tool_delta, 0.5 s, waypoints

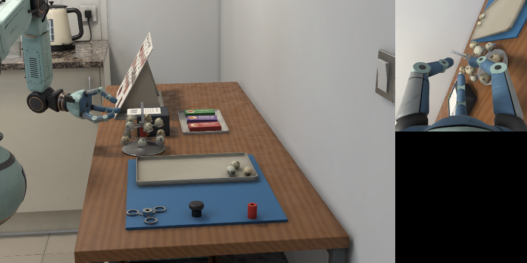R -271 503 1849, 96 6 -28, -4 100 9, 35, tips 0 -25 146, 22 13 146, -22 13 146. Base. Camera 637, 0 30 95, 100 1 0

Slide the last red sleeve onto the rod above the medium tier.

R577428577493556521501t500499501i500500501m500500501 B500500500
